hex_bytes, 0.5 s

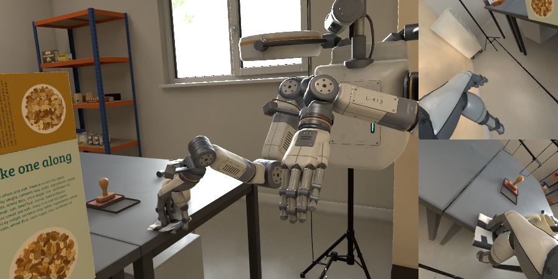R -119 379 909, 2 100 -1, -81 3 59, 56, tips 15 11 125, 20 82 126, 4 82 125, -12 83 121, -28 85 109. L 150 245 641, 0 100 0, 54 0 84, 96, tips 15 12 123, 21 -106 124, 4 -106 125, -13 -107 122, -28 -104 102. Camera 1136, -1 17 98, 100 7 0

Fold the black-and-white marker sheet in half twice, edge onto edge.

8467FD8077FD80CA1B6B980080080080F8047EF800800800800800800800800800800800800800800800000800800800800800800800800800800800800800800800
